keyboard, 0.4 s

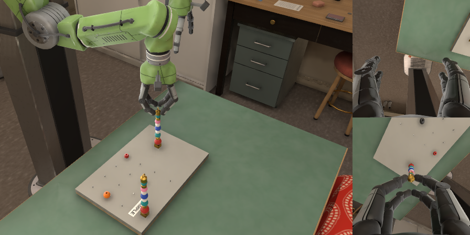R -29 574 742, 0 100 0, -100 0 -6, 10, tips 18 -13 146, 18 13 146, -18 7 144, -18 -6 144. L 28 504 1026, 0 100 0, -34 0 -94, 126, tips 18 74 147, 18 -74 147, -18 -74 147, -18 74 147. Base. Camera 726, 2 63 77, 100 -4 0

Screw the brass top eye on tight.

R> d13 s6 e49 x10
